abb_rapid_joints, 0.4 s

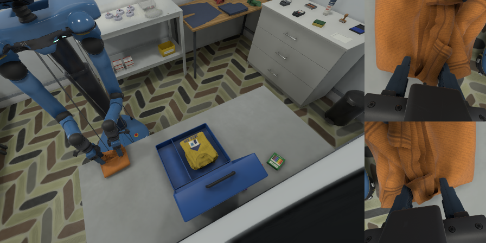R joints -19 11 100 3 -93 -72, 530 -44 824, 26 15 -95, 96 1 27, 49. L joints -15 9 102 4 -94 -74, 529 75 824, 27 -15 -95, -96 -1 -27, 50. Torso joints 644. Base. Camera 1144 329 1823, -53 18 -83, 43 90 -8
T_ROB_R: MoveAbsJ [-19.4,10.8,100.1,3.2,-93.4,-71.6], vmax, fine, tool0;
T_ROB_R: g_MoveTo 49.0;
T_ROB_L: MoveAbsJ [-15.4,9.0,102.4,4.2,-93.9,-74.2], vmax, fine, tool0;
T_ROB_L: g_MoveTo 49.9;
Set_torso [643.8];
Set_base [0.0,0.0,0.0];

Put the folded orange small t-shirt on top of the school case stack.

T_ROB_R: MoveAbsJ [-18.9,12.1,99.5,6.8,-102.9,-70.1], vmax, fine, tool0;
T_ROB_R: g_MoveTo 50.0;
T_ROB_L: MoveAbsJ [-15.2,10.9,101.4,6.8,-104.0,-72.5], vmax, fine, tool0;
Set_base [0.2,0.0,0.0];
